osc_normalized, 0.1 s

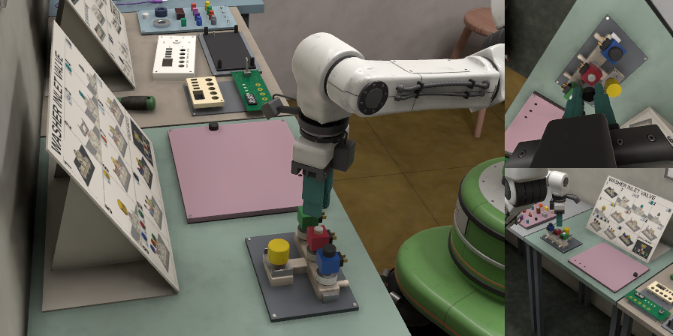R 846 128 115, 0 0 -100, 90 44 0, 19. Base. Camera 1449 757 744, -51 -66 -55, -80 60 2

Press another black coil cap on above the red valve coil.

[-0.001, 0.012, -0.033, 0.000, 0.000, 0.000, 1.00, 0.000, 0.000, 0.000]
